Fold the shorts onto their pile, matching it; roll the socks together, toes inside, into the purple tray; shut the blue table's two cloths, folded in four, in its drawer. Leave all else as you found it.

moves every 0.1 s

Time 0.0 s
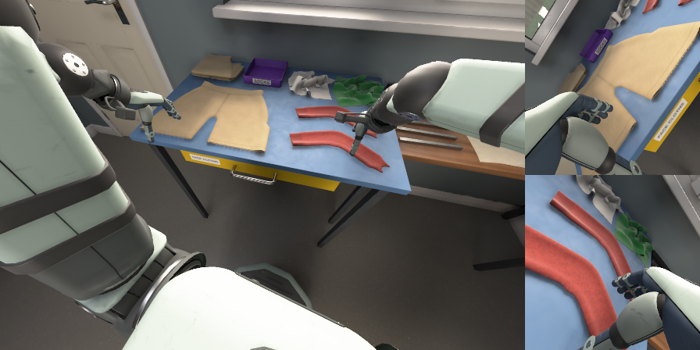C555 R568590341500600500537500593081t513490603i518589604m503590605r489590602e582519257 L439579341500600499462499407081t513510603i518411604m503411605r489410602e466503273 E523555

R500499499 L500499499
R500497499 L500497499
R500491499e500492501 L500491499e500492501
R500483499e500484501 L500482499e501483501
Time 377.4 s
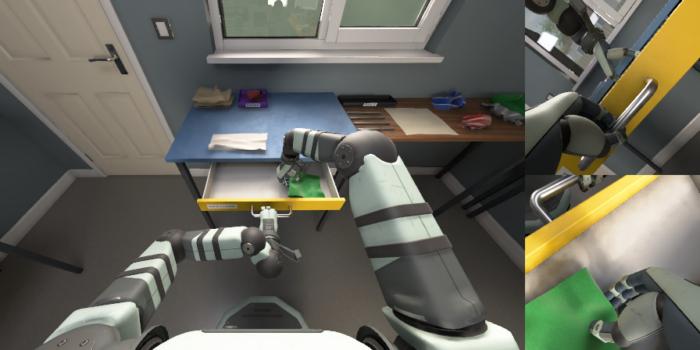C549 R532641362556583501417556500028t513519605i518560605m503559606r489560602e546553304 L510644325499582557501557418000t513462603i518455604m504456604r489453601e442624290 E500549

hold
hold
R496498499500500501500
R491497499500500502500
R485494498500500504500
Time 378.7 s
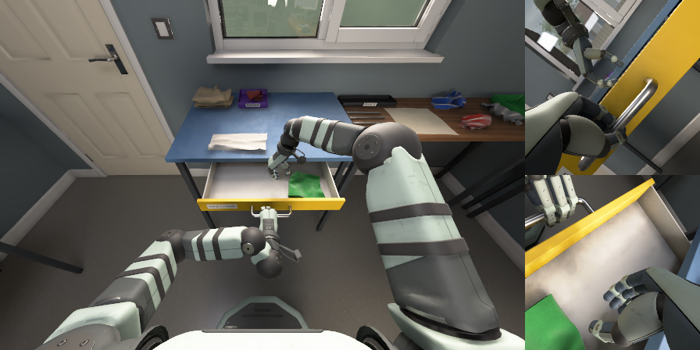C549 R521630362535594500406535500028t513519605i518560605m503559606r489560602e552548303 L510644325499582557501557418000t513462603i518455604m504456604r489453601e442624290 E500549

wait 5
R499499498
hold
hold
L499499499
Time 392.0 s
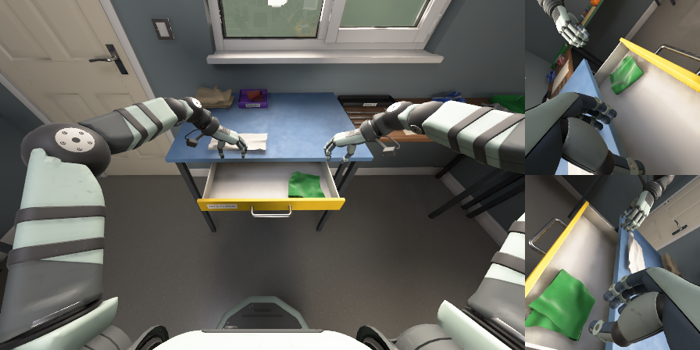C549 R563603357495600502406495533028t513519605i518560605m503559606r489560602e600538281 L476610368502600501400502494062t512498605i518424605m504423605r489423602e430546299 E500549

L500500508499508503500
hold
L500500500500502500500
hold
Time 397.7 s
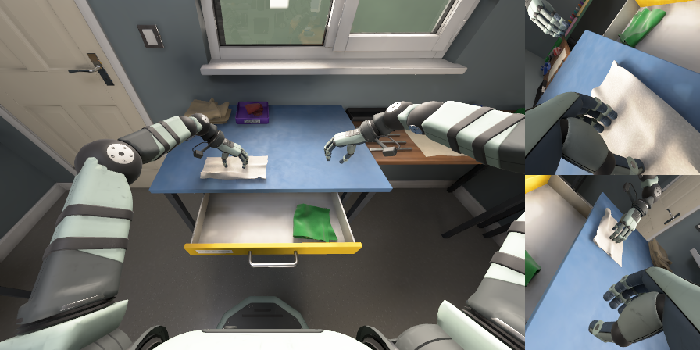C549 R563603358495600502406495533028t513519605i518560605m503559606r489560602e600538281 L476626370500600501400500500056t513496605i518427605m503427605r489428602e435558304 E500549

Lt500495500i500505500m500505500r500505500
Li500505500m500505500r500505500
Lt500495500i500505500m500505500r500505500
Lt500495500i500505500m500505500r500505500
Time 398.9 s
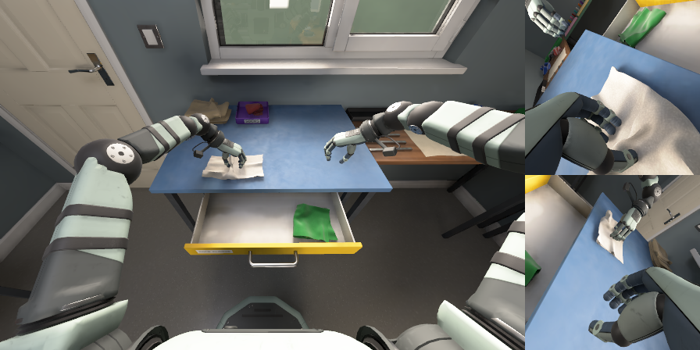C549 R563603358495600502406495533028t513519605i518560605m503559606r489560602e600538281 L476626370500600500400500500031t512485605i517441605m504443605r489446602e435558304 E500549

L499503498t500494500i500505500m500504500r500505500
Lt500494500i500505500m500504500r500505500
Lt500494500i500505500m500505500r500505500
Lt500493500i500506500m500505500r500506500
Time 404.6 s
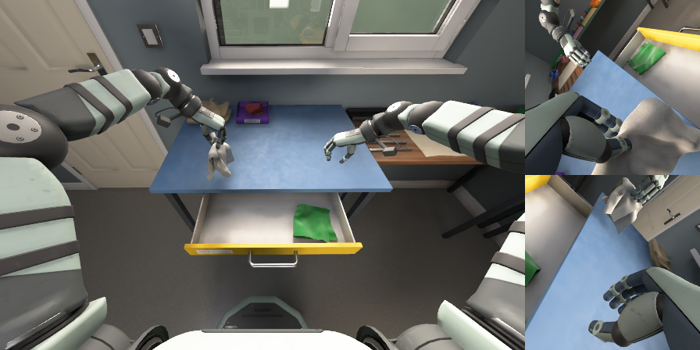C549 R564603357495600502406495533028t513519605i518560605m503559606r489560602e600538281 L466591359498600499400498500001t513472605i521458605m505458606r489461603e427535291 E500549

L483500480500500503500
L482499478500500503500
L480499477500500503500
L479500475500500503500
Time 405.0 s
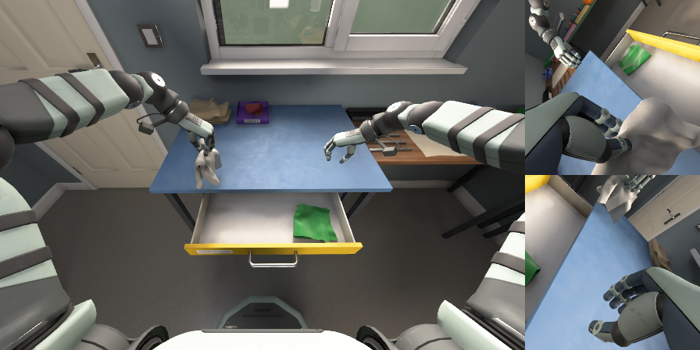C549 R564603357495600502406495533028t513519605i518560605m503559606r489560602e600538281 L458591350493600500400493500001t513472605i521459605m505458606r489461603e421529283 E500549

L478500474500500503500
L476500472499500503500
L475500471499500503500e485491478
L474500469500500503500
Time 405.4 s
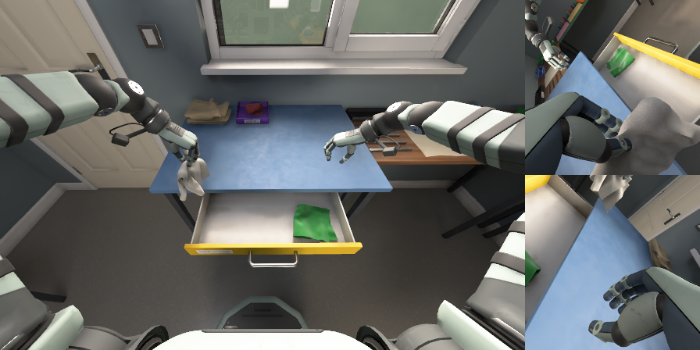C549 R564603357495600502406495533028t513519605i518560605m503559606r489560602e600538281 L448592339489599499401489500001t513472605i521459605m505458606r489461603e415524274 E500549

L474500469500500503500
L478500474
L484500481500500502500
L492500489
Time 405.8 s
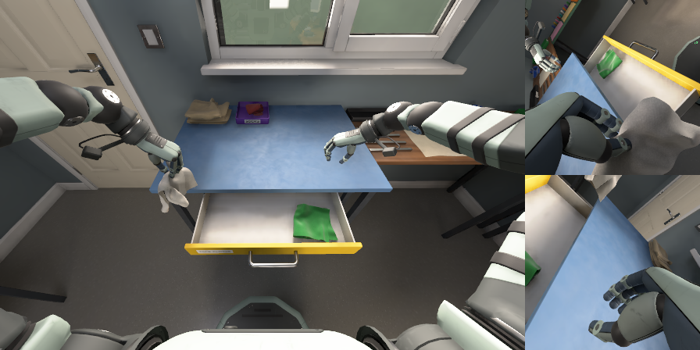C549 R564603358495600502406495533028t513519605i518560605m503559606r489560602e600538281 L440592330486599500401486500001t513472605i521459605m505458606r489461603e411521264 E500549

hold
hold
hold
hold
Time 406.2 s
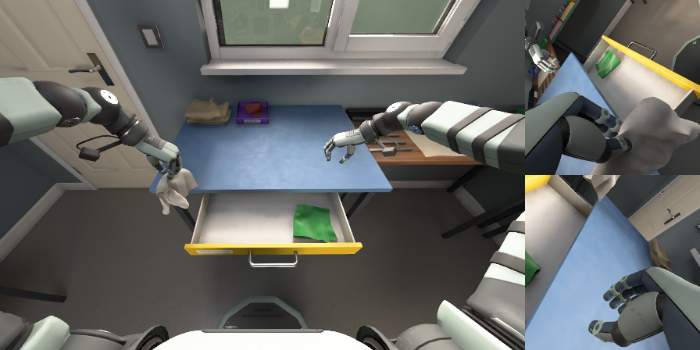C549 R564603358495600502406495533028t513519605i518560605m503559606r489560602e600538281 L440592329486599500401486500001t513472605i521459605m505458606r489461603e411520263 E500549

hold
hold
hold
hold
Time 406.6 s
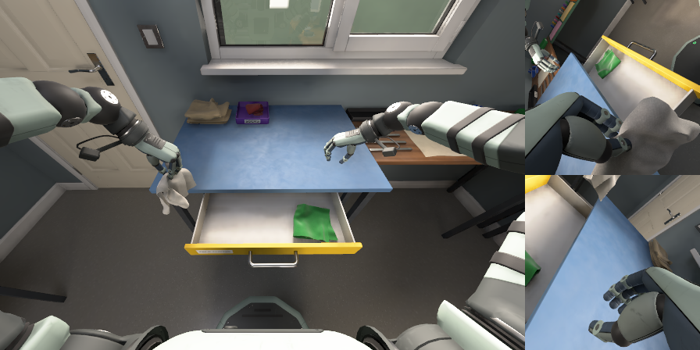C549 R564603358495600502406495533028t513519605i518560605m503559606r489560602e600538281 L440592329486599500401486500001t513472605i521459605m505458606r489461603e411520263 E500549

hold
hold
hold
hold
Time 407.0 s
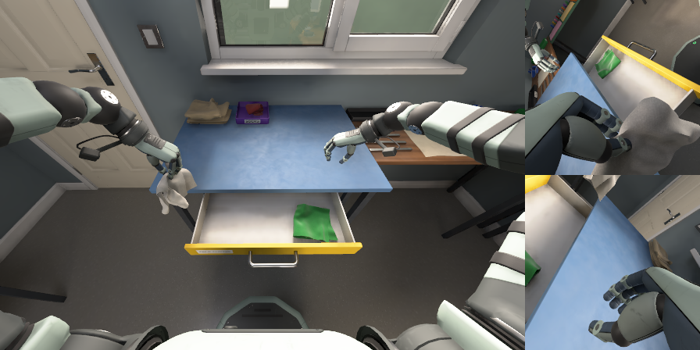C549 R564603358495600502406495533028t513519605i518560605m503559606r489560602e600538281 L440592329486599500401486500001t513472605i521459605m505458606r489461603e411520263 E500549

hold
hold
hold
hold
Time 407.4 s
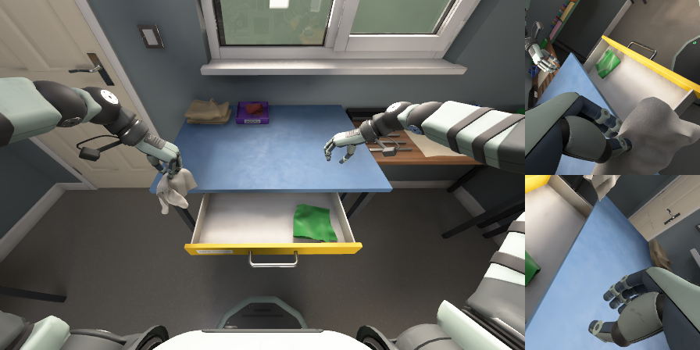C549 R564603358495600502406495533028t513519605i518560605m503559606r489560602e600538281 L440592329486599500401486500001t513472605i521459605m505458606r489461603e411520263 E500549

L492500495500500502500
L484502490500500504500
L476506486500500506500
L473509484500500508500
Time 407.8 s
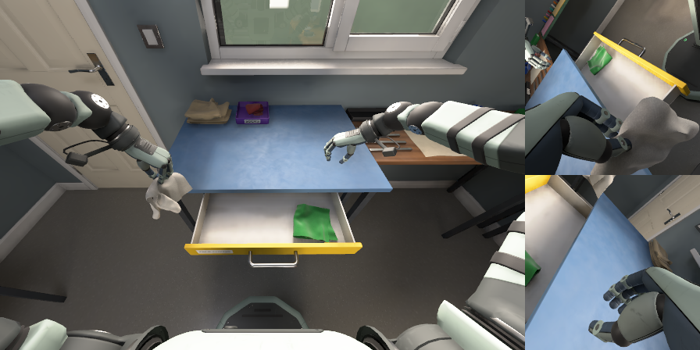C549 R564603358495600502406495533028t513519605i518560605m503559606r489560602e600538281 L433594325480598499402480500001t513472605i521459605m505458606r489461603e411519260 E500549

L475513485500500509500
L481516488500500509500
L488520492500500509500
L494525495500500510500
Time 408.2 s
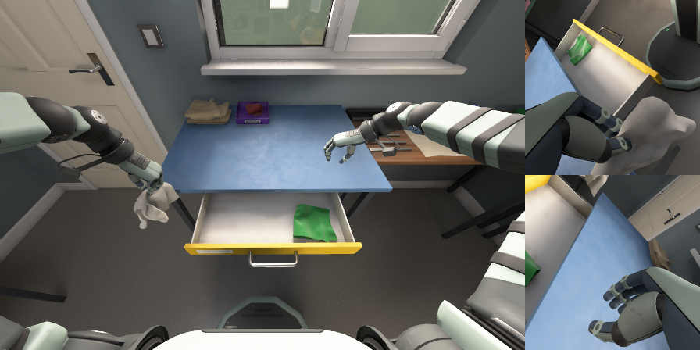C549 R564603358495600502406495533028t513519605i518560605m503559606r489560602e600538281 L425601321467594500406467500001t513472605i521459605m505458606r489461603e415516259 E500549

L497531497500500510500
L499534498500500510500
L500532498500500509500
L503527498500500507500e506507518
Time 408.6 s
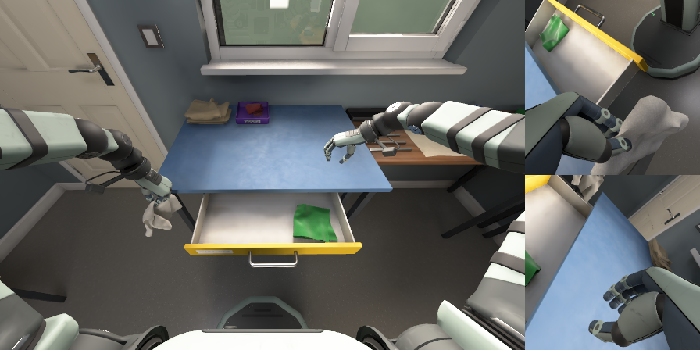C549 R564603358495600502406495533028t513519605i518560605m503559606r489560602e600538281 L424615321455589499411455500001t513472605i521459605m505458606r489461603e419517266 E500549

L510521499501500504500
L519516499501500502500
L528513499500500502500
L534512499
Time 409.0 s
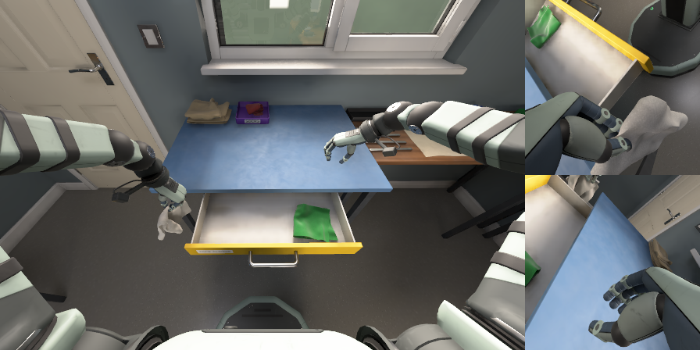C549 R564603358495600502406495533028t513519605i518560605m503559606r489560602e600538281 L433622321451587499413451500001t513472605i521459605m505458606r489461603e423519272 E500549

L537511499500500501500
L536511499501500501500
L534511499
L531511499500500500500
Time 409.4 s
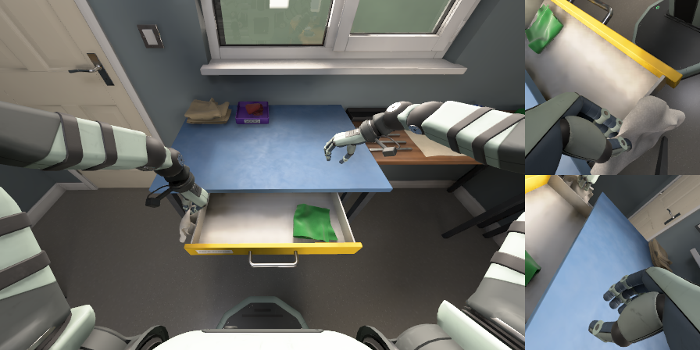C549 R564603358495600502406495533028t513519605i518560605m503559606r489560602e600538281 L448626321450587500413450500001t513472605i521459605m505458606r489461603e429520278 E500549

L530512499
L529512499
L529512499
L528511499
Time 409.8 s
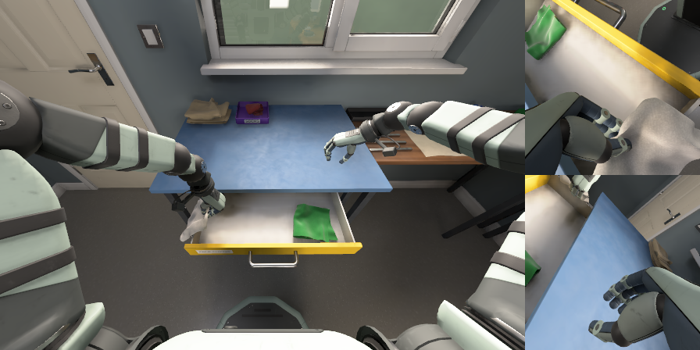C549 R564603357495600502406495533028t513519605i518560605m503559606r489560602e600538281 L460632321450587499413450500001t513472605i521459605m505458606r489461603e436523284 E500549

L524509499
L517506499
L508503499
hold
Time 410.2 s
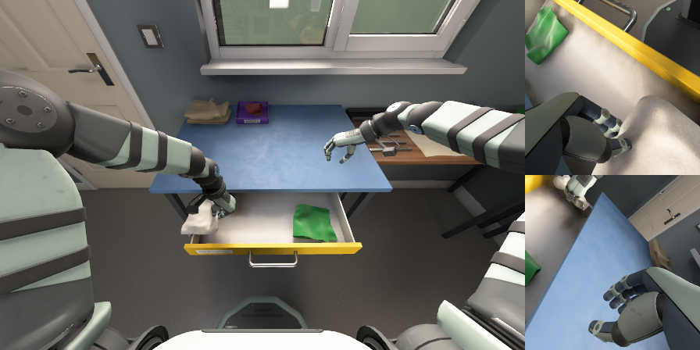C549 R563603357495600502406495533028t513519605i518560605m503559606r489560602e599538281 L466634320450587499413450500001t513472605i521459605m505458606r489461603e441525287 E500549

hold
hold
hold
hold
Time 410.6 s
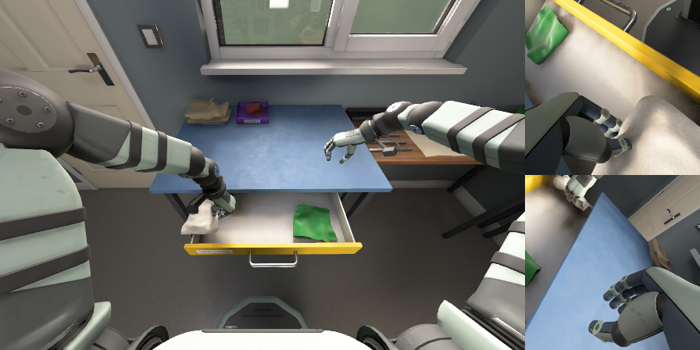C549 R563603357495600502406495533028t513519605i518560605m503559606r489560602e600538281 L466634321450587500413450500001t513472605i521459605m505458606r489461603e441525287 E500549

hold
hold
hold
hold
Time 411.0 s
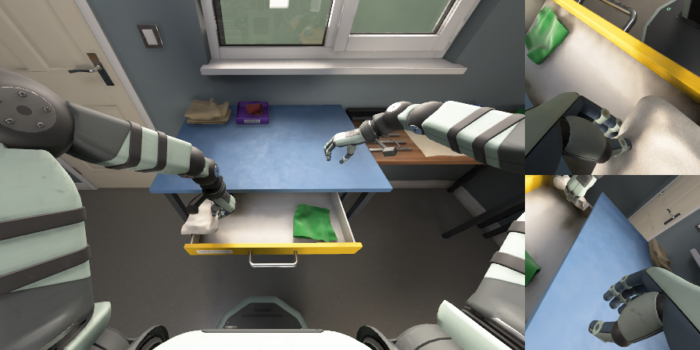C549 R564603357495600502406495533028t513519605i518560605m503559606r489560602e600538281 L466634321450587500413450500001t513472605i521459605m505458606r489461603e441525287 E500549

hold
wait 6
L502501499500500501500
L506503499
L510504500
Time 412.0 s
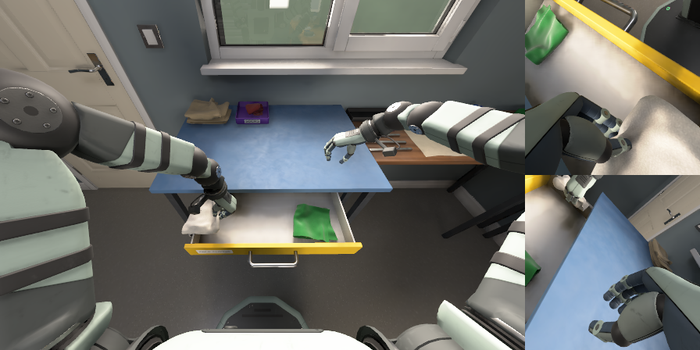C549 R564603357495600502406495533028t513519605i518560605m503559606r489560602e600538281 L467635321449586499414449500001t513472605i521459605m505458606r489461603e443525287 E500549

L513505500500500501500
L514506499
L514507499501500502500
L514507500
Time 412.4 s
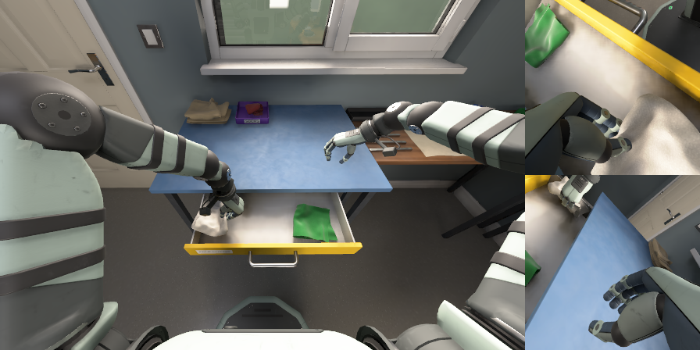C549 R563603357495600502406495533028t513519605i518560605m503559606r489560602e600538281 L473637321448585500415448500001t513472605i521459605m505458606r489461603e448527289 E500549

L514506500
L514505499500500501500
L514506499
L514506499500500502500
